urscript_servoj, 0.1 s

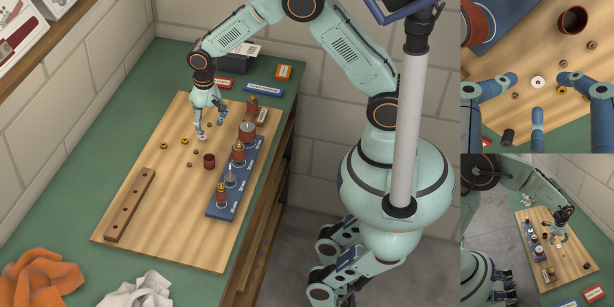R joints -1 30 98 0 46 -21, 499 5 99, -2 0 -100, 93 38 -2, 60, tips 0 -38 146, 33 19 147, -33 19 146. Torso joints 287. Base. Camera 49 1290 1268, 20 -69 -69, -96 -28 0
servoj([-0.0121, 0.5225, 1.7173, -0.0073, 0.7959, -0.3707])
rq_move(148)
set_thumb([0.000, -0.038, 0.146])
set_index([0.033, 0.019, 0.147])
set_middle([-0.033, 0.019, 0.146])
set_torso([0.287])
set_base([0.000, 0.000, 0.0000])

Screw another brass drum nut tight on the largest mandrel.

servoj([-0.0220, 0.6241, 1.5670, -0.0033, 0.8376, -0.8350])
rq_move(147)
set_middle([-0.033, 0.020, 0.146])
